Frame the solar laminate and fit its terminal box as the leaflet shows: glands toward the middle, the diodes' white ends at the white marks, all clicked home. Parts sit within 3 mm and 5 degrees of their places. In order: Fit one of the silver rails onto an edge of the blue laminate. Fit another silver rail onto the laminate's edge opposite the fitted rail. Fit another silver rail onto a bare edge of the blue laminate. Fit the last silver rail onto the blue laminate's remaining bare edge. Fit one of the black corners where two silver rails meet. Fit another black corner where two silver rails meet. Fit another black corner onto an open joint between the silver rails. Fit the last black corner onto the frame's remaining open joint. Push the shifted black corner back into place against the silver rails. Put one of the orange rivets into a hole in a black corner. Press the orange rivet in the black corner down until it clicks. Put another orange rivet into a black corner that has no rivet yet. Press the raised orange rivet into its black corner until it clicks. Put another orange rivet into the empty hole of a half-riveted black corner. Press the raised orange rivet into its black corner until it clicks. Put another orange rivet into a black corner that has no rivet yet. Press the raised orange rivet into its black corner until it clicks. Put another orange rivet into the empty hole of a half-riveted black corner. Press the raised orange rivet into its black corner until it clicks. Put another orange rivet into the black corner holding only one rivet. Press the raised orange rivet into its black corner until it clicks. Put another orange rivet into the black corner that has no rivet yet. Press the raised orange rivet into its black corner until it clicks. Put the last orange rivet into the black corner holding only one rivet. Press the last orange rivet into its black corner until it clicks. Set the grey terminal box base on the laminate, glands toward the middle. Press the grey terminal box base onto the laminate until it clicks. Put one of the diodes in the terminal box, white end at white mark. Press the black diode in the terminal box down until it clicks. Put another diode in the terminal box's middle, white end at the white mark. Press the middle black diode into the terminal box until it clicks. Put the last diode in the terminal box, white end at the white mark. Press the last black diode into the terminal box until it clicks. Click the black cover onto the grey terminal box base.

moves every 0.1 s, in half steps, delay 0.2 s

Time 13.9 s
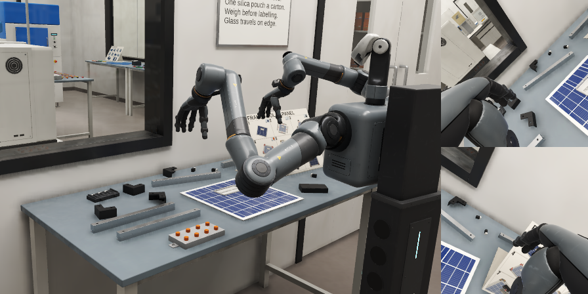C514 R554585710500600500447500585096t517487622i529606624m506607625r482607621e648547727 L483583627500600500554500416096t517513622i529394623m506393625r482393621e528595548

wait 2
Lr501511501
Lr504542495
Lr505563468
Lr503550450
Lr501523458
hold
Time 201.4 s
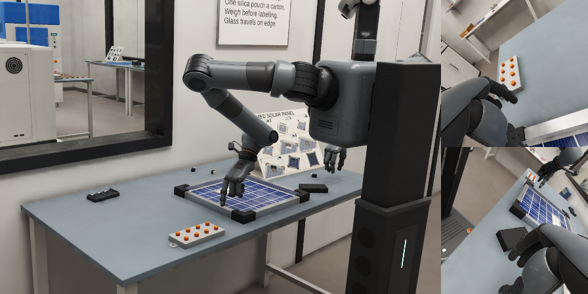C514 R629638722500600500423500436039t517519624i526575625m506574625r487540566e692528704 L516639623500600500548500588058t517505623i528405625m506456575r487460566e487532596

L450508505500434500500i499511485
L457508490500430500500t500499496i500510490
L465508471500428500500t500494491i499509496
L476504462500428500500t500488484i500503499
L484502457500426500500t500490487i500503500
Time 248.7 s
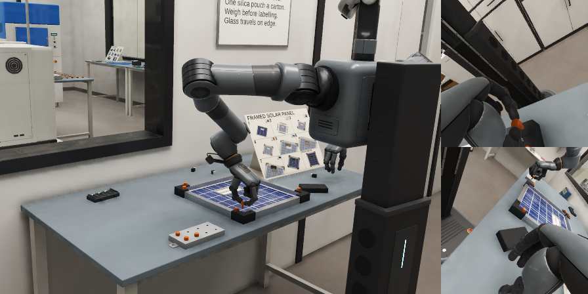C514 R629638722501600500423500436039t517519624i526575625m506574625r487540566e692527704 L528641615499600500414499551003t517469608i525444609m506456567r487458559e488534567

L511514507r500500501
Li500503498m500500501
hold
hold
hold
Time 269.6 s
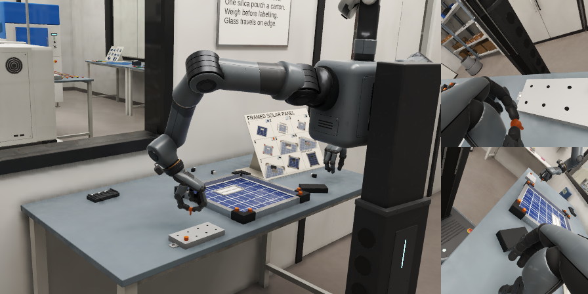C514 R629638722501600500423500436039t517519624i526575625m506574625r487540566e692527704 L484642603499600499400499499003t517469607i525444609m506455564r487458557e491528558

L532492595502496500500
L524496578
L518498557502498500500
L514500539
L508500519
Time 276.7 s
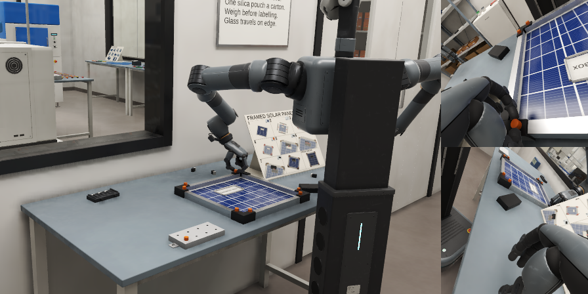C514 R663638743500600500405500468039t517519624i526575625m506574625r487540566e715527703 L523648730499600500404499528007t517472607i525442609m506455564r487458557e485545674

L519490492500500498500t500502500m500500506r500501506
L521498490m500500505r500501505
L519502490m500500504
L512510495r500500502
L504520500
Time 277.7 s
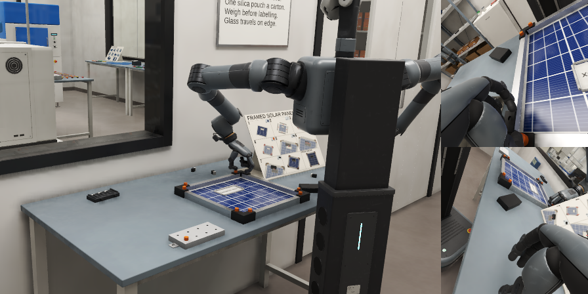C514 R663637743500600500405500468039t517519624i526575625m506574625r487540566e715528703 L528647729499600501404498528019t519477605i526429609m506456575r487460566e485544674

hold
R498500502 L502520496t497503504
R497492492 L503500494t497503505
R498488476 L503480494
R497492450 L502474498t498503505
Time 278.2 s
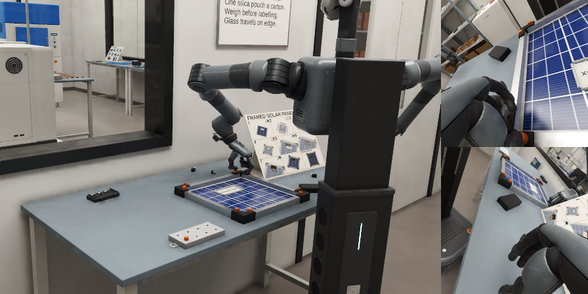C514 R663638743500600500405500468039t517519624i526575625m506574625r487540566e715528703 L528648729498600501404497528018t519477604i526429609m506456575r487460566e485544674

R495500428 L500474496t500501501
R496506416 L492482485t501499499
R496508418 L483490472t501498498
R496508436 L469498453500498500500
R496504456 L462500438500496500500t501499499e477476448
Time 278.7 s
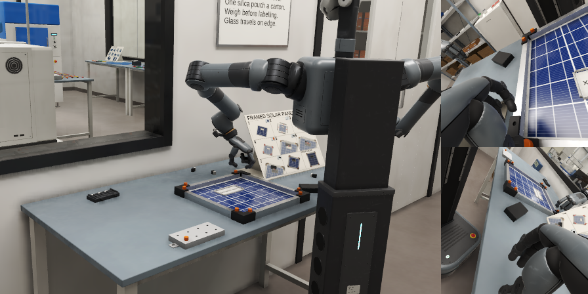C514 R662637728501600500405501468039t517519624i526575625m506574625r487540566e719524695 L528642727499600500404499528021t516480609i526429609m506456575r487460566e483541671

R496502478 L452500420500494498500e476470436
R499500492 L445500409498492500500
L442500405498492500500
L445500409500492500500
L452500420500494500500
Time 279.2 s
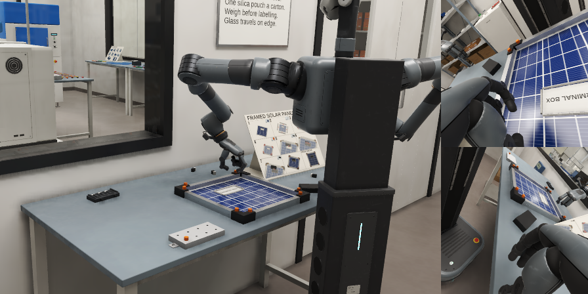C514 R661638718500600500405500468039t517519624i526575625m506574625r487540566e721523690 L517642709499600500403499524020t517478608i526429609m506456575r487460566e477534656

L461500434500496500500
L471500453
L481500468498498500500
L488500485
hold
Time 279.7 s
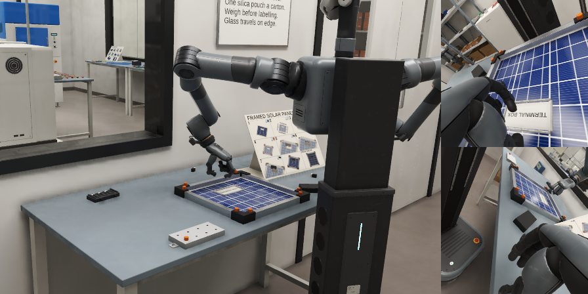C514 R661638718500600500405500468039t517519624i526575625m506574625r487540566e721523690 L505642689500600501402499519020t518478608i526429609m506456575r487460566e476528639

L500500500
hold
L500500500 B500500501
B502500508
B504500521
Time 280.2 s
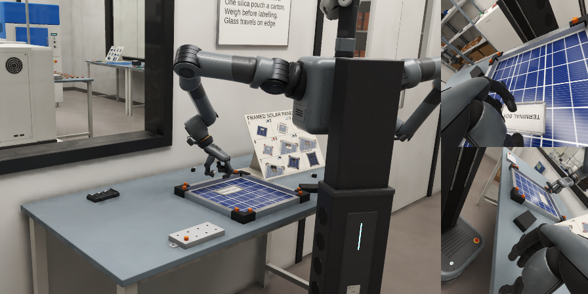C514 R661638718500600500405500468039t517519624i526575625m506574625r487540566e721523690 L504642687500600500402500518020t518478608i526429609m506456575r487460566e476527638

B507500537
L498502500 B509500550
R496500500 L496502498 B512501560
R496500500 B513501567
B514501571
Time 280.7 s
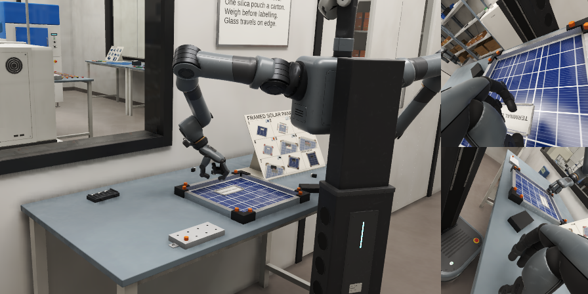C514 R652638726500600500409500459039t517519624i526575625m506574625r487540566e714523704 L498642679499600500400499509020t518478608i526429609m506456575r487460566e475527628

B514501572
B514501571
B513501568
B512501560
B510501550
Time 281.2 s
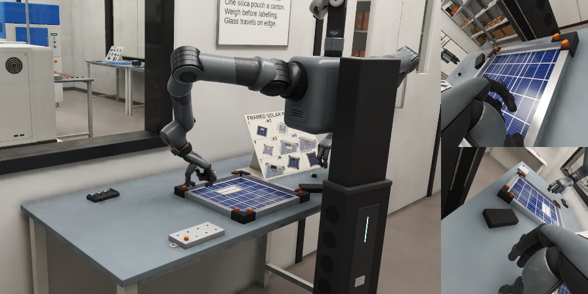C514 R622638741500600500423500437039t517519624i526575625m506574625r487540566e688523736 L486642656500600500402500483020t518478608i526429609m506456575r487460566e477527600

R502500500 B507500538
B504500524
R504500500
R506500499 L502498502
R504500500
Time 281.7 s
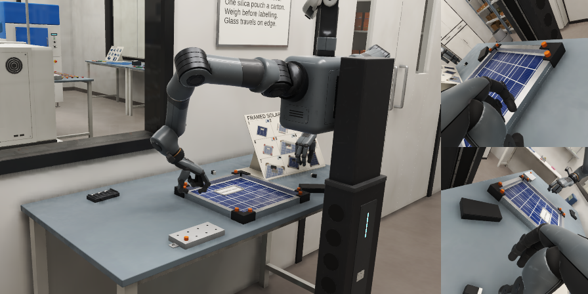C514 R601638747501600500435500424039t517519624i526575625m506574625r487540566e667523753 L481642639500600500406500466020t518478608i526429609m506456575r487460566e483527583

hold
hold
hold
L500494484
L500488464
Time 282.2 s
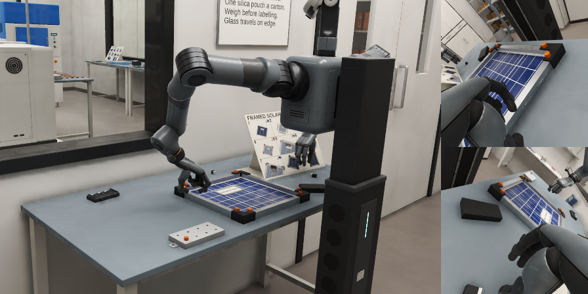C514 R602638747500600500435500424039t517519624i526575625m506574625r487540566e667523753 L482642640500600500406500466020t518478608i526429609m506456575r487460566e483527583

L499488434500498500500
L501494409500496500500
L499504388500494500500
L497510374500492500500
L497516370500490500500
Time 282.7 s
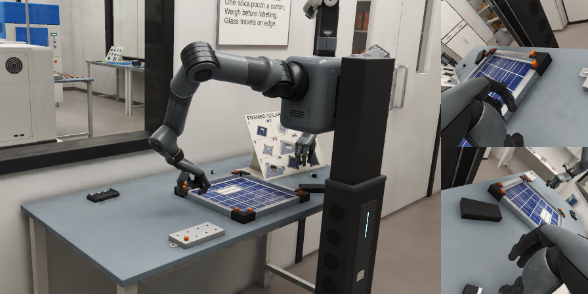C514 R601638747500600500435500424039t517519624i526575625m506574625r487540566e667523753 L482640626499600500407499464020t518478608i526429609m506456575r487460566e488522577

L499520367500490498500
L499518367500490498500
L497516372498492500500
L498512384498494500500
R502500500 L498510402500496500500
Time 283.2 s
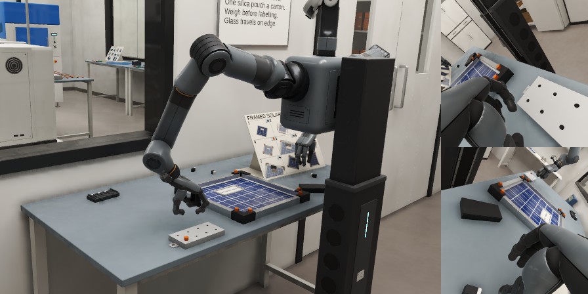C514 R601638747500600500435500424039t517519624i526575625m506574625r487540566e667523753 L481644591500600500410500456020t518478608i526429609m506456575r487460566e495518570

L499510428500496500500
L499510454
L500506480
L501504494
hold
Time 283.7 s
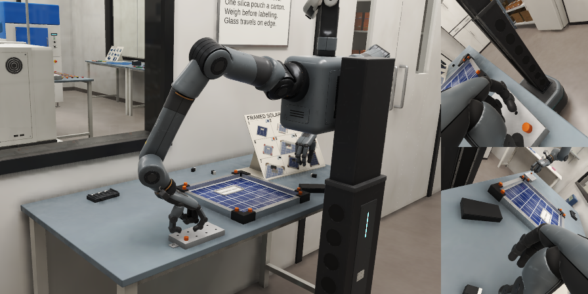C514 R602638747500600500435500424039t517519624i526575625m506574625r487540566e667523753 L481647568500600500412500452020t518478608i526429609m506456575r487460566e494520570

hold
R498500500 L500504500t500498500i500503500
L500510500498500502500t500495500i500505500
L500518500i500505500
L500520500i500505500
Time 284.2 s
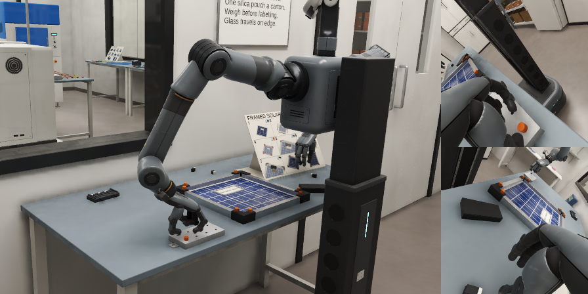C514 R602638747500600500435500424039t517519624i526575625m506574625r487540566e667523753 L481647567500600500412500453019t518478608i526430609m506456575r487460566e494521570

L500518500i500505500
L500512500t500498500i500505500
Lt500498500i500505500
Lt500497500i500505500
Lt500497500i500505500
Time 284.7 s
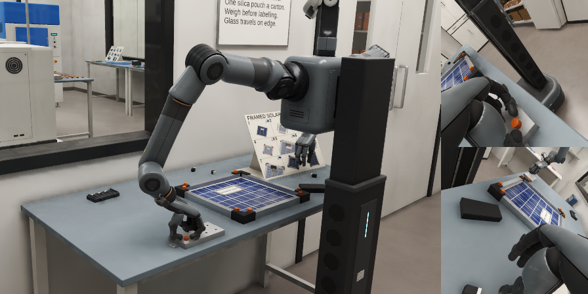C514 R601638747500600500435500424039t517519624i526575625m506574625r487540566e667523753 L481652567499600499412499453010t518473608i525438609m506456575r487460566e492524571

Lt500496500i500505500
hold
Lt500500499i500502499
Lt500498498i500504497m500500498r500500498
Lt501495497i500506496m500500497r500500497
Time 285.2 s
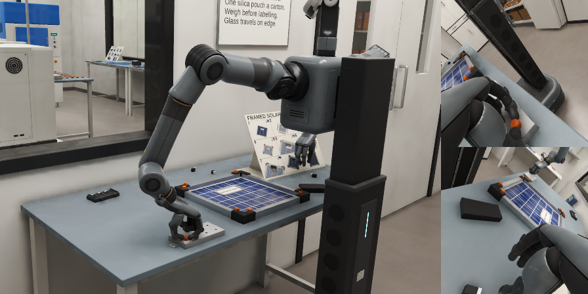C514 R601638747500600500435500424039t517519624i526575625m506574625r487540566e667523753 L481652567499600499412499453003t517469608i525444610m506456575r487460566e492524571

Lm500500497r500500497
Lt501493498i500507497m500500497r500500497
Lm500500497r500500497
L498494498m500500497r500500497
L498486498i499508496m500500497r500500497
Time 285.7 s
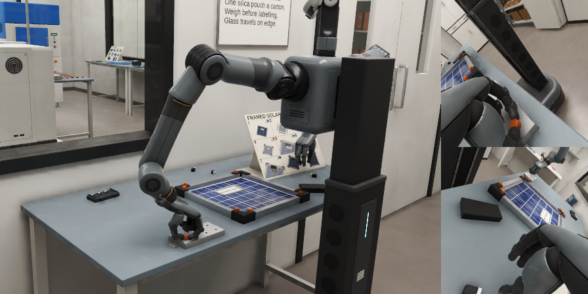C514 R601638747500600500435500424039t517519624i526575625m506574625r487540566e667523753 L481652567499600499412499453003t517469607i525444609m506456571r487460563e492524571

L498480500
L498474502m500500497r500499498
L499466510
R502500500 L498462524m500500497r500499498
R500500500 L497464553
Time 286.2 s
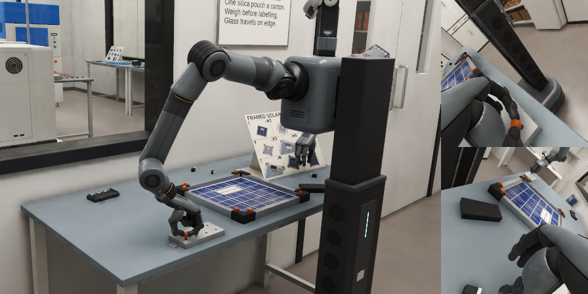C514 R601638747500600500435500424039t517519624i526575625m506574625r487540566e667523753 L481648567499600499412499453002t517468608i525444610m506456567r487459559e494521570

R500500500 L496470581
L494480605m500499499r500499499
L494488621
L493494629
L493496629
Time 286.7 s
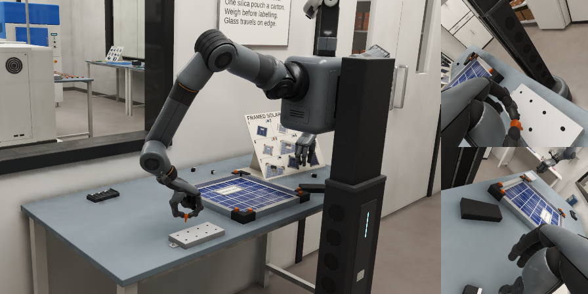C514 R601638747500600500435500424039t517519624i526575625m506574625r487540566e667523753 L480640584499600499412499453002t517468607i525445610m506455564r487458557e498514569

L495498627
L495500627
L495500629
L497500629e458530544
L505500628502496500500
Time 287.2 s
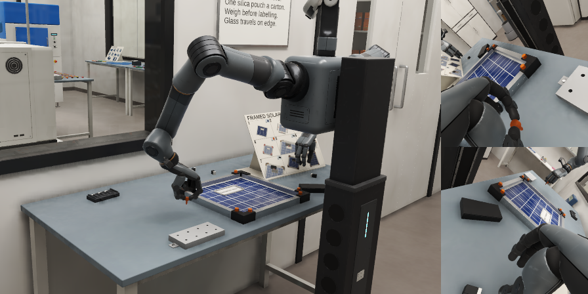C514 R601638747500600500435500424039t517519624i526575625m506574625r487540566e667523753 L478639618499600499412499453003t517468607i525445610m506455563r486458556e491520573

L513498625500492500500
L526500620500478500500
L534500615502464502500
L541500608502452502500
L548500598502450502500e485504532
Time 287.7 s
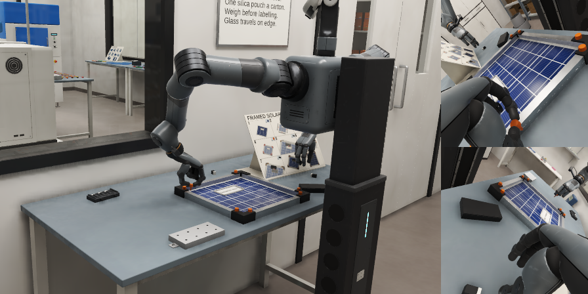C514 R601638747501600500435500424039t517519624i526575625m506574625r487540566e667523753 L480639653500600498416499446003t517468607i525445610m506455563r486458556e481528586

L542500574502458500500e487494531
L533500551502468500500e490492525
L528502539502474502500e492496523
L526500536502474502500e494502517
L530500537502474500500e498528500
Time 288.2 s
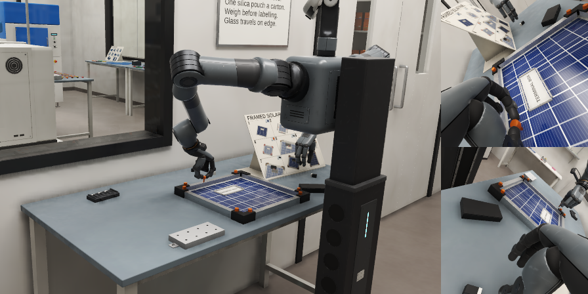C514 R601638747500600500435500424039t517519624i526575625m506574625r487540566e667523753 L491639676499600498442498418003t517468607i525445610m506455563r486458556e477530594

Re500502500 L534500539502474498500e503552486
L534500539500472498500t502495498i499508494
L532500539500470500500
L539502548502464502500
L553502567502452502500
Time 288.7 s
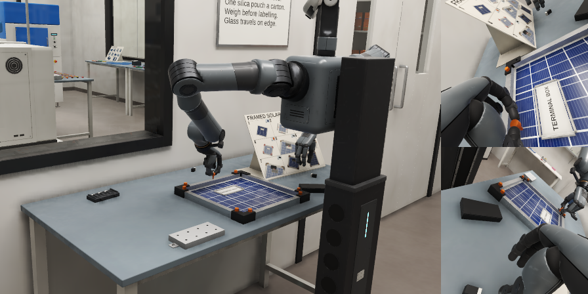C514 R601638747500600500435500424039t517519624i526575625m506574625r487540566e667523753 L499639687500600498463498407003t517469607i525445610m506455563r486458556e476538595

L562500580502444502500
L565500586502442502500
L567502590502442502500
L569502590500446502500
L569504586500452502500e555594607
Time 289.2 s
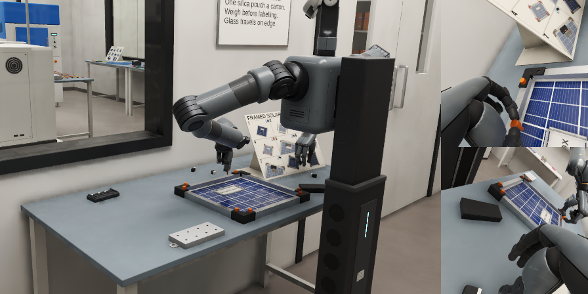C514 R601638747500600500435500424039t517519624i526575625m506574625r487540566e667523753 L513640705499600499506499400003t517469607i525445609m506455563r486458556e481567601

L562508576500460502500e554568601
L550516561500472502500
L532522537500484500500
L516520519502492500500
L505510506
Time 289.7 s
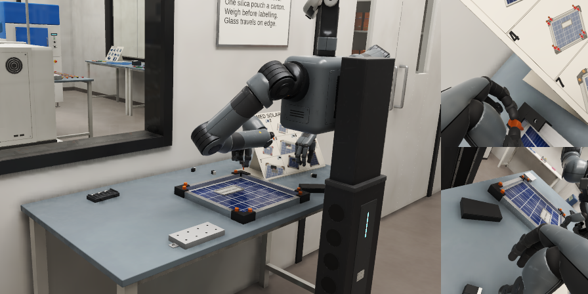C514 R601638747500600500435500424039t517519624i526575625m506574625r487540566e667523753 L530642727499600499545499410003t517469607i525445609m506455563r486458556e495589626

L502504500500500500500
hold
L500500500
L500500500
L502502500
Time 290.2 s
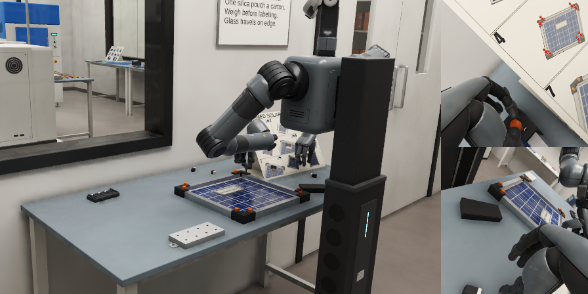C514 R601638747500600500435500424039t517519624i526575625m506574625r487540566e667523753 L532644729499600499548500412003t517469607i525445609m506455563r486458556e498592629

L504506500
L502508500
L502510500
L502510498
L502510500
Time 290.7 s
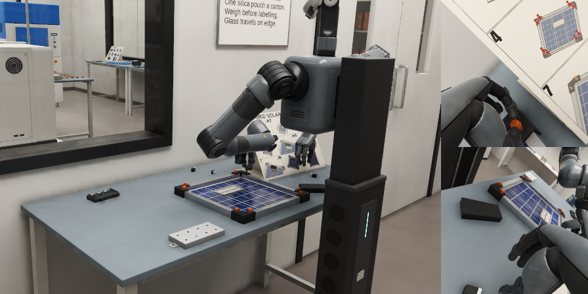C514 R601638747500600500435500424039t517519624i526575625m506574625r487540566e667523753 L533645729499600499548500412003t517469607i525445609m506455563r486458556e499592629

L500510498
L500508498
L500506498
hold
hold
